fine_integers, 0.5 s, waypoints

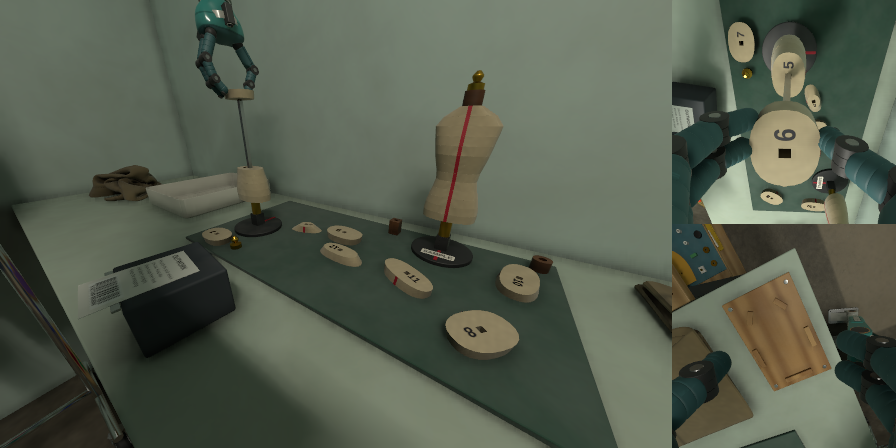R 364 -398 1091, 0 0 -100, -100 8 0, 72, tips 0 -46 146, 12 44 146, -12 44 146. L 338 639 1125, 1 -17 -99, 97 23 -3, 41, tips 0 31 145, 12 -25 146, -12 -29 146. Base. Head 52 24. Camera 165 73 1056, 57 72 -40, 78 -62 0
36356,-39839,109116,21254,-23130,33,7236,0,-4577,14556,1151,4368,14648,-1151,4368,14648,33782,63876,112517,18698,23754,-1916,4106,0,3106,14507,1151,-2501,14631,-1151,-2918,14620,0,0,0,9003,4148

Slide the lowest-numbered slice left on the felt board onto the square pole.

36348,-39851,109127,21252,-23130,32,7273,0,-4576,14553,1152,4406,14649,-1152,4406,14649,33840,63957,104074,18469,23577,-3279,2645,0,1703,14125,1151,-1275,14323,-1152,-1666,14340,-2,-11,0,8997,4148
